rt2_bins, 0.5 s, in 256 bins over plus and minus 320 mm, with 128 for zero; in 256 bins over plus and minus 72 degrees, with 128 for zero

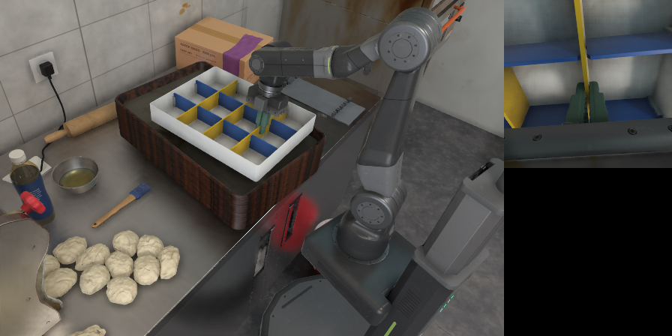R 435 103 1007, -5 17 -98, -96 -27 0, 3. Base. Camera -266 757 1766, 53 -48 -69, -61 -79 8

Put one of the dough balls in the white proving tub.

0 128 128 135 127 128 128 212 128 128 128
